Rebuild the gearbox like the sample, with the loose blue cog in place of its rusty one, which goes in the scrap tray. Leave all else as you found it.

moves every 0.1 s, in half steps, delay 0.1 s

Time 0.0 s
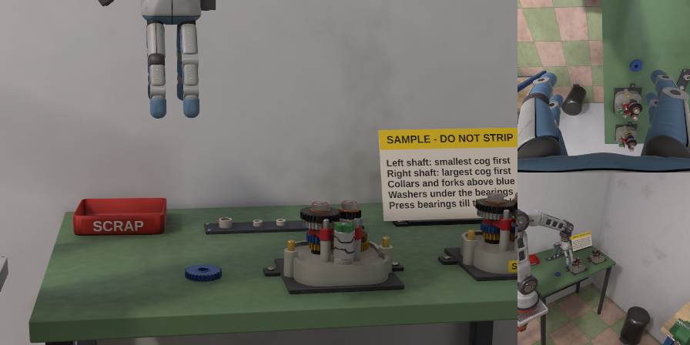C512 R474532508500600499485501599126t518426647i518574647m482574647r482426647e389436482

hold
R507504507t500504500i500496500m500496500r500504500
R520510517t500507500i500493500m500493500r500507500
R539520531502500501500t500510500i500490500m500490500r500510500
R554528545t500510500i500490500m500490500r500510500
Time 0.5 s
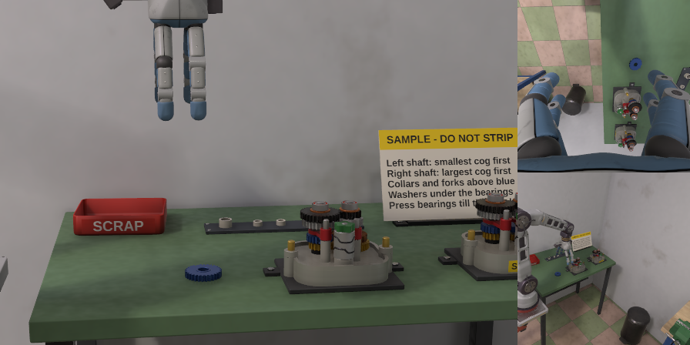C512 R478534512500600500485500599118t518433647i518567647m482567647r482433647e395435484

R569534556t500509500i500489500m500489500r500511500
R573536561500502500500t500507500i500489500m500489500r500511500
R576538563t500505500i500489500m500489500r500511500
R578538564t500505500i500489500m500489500r500511500
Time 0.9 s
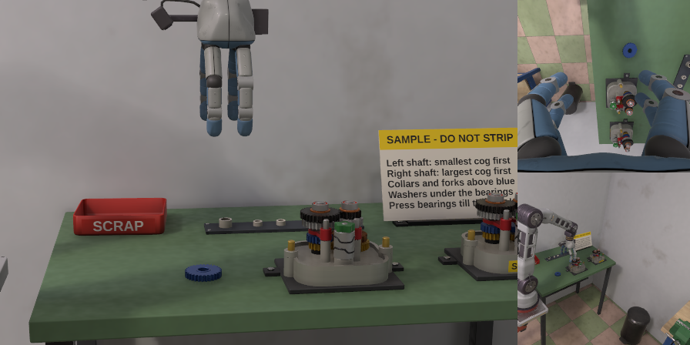C512 R493541524499600500485500599094t518443647i518554647m482554647r482446647e415438492

R578538564t500506500i500489500m500489500r500511500
R576540563t500507500i500489500m500489500r500511500
R573540561t500508500i500489500m500489500r500511500
R569540559t500509500i500489500m500489500r500511500
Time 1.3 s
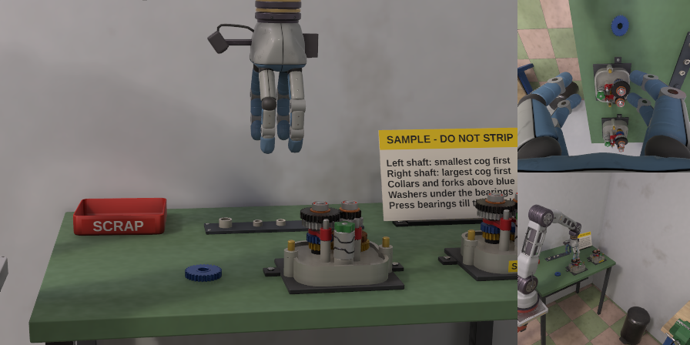C512 R509550538499600500485500599074t518451647i518541647m482541647r482459647e433444501

R560542551501502498500t500509500i500495500m500495500r500505500
R552548542t500509500i500495500m500495500r500505500
R536546529t500509500i500496500m500496500r500504500
R520542517t500505500
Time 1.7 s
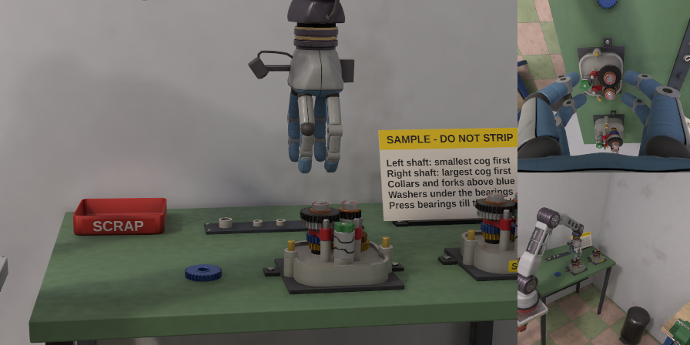C512 R520560547499600500486500599056t518462647i518534647m482534647r482466647e446452509

R506526506t500505500
R502512501t500505499i500492498m500492498r500508498
Rt500514497i500481495m500481495r500519495
Rt500501500i500501500m500501500r500499500
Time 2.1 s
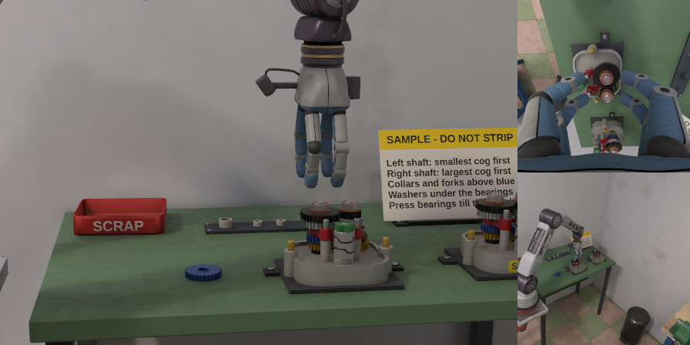C512 R521563548500600500486500599040t518470646i518526645m482526645r482474645e448454510

hold
R501504503
R504508509500498500500
R503514511
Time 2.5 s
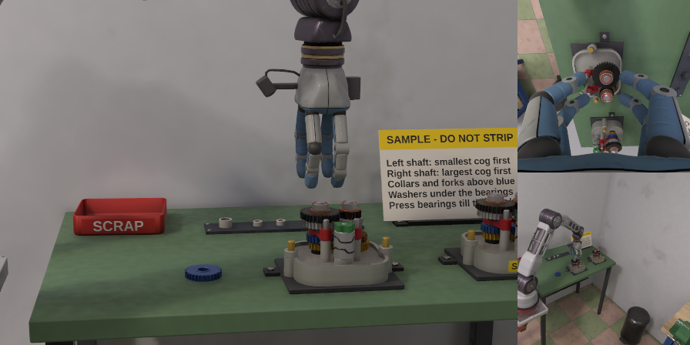C512 R521564549500600500486500599047t518468647i518531647m482531647r482469647e448454511

R501518506
R500526500
R501536498
R500540500
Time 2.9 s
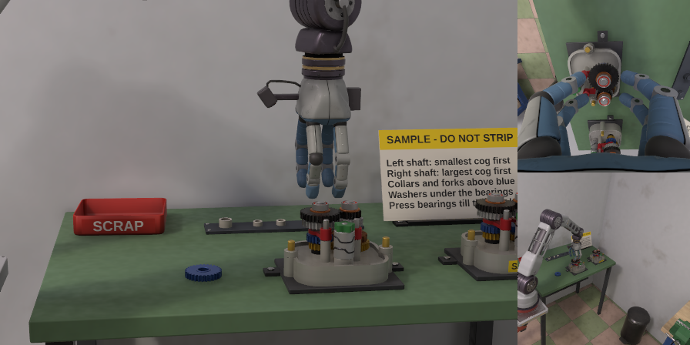C512 R522569550500600500485500599048t518468647i518532647m482532647r482468647e451456512

R500540500
R500534500
R500526500
R500514500
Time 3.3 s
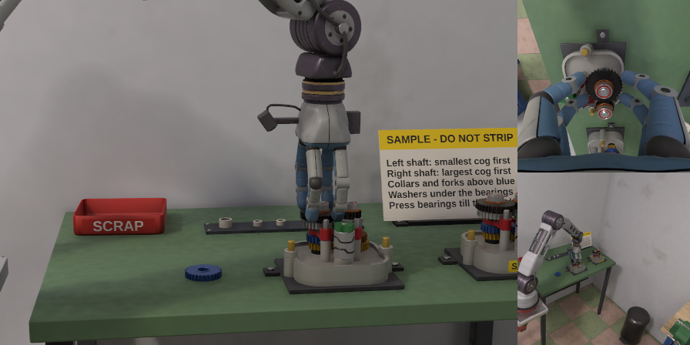C512 R522577550500600500485500599048t518468647i518532647m482532647r482468647e454458513

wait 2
Rt500501500i500499500m500499500r500501500
Rt500504500i500496500m500496500r500504500
Rt500505500i500495500m500495500r500505500
Rt500506500i500495500m500495500r500505500
